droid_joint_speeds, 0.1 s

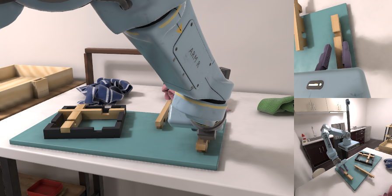R joints 83 63 46 95 -134 -12 -107, 535 -443 38, 79 3 -61, 4 -100 1, 31. Torso joints 499. Camera -95 -532 294, 90 33 -29, 34 -94 -3

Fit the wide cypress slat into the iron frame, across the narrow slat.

[0.00, 0.00, 0.00, 0.00, 0.00, 0.00, 0.00, 0.57, 0.000]
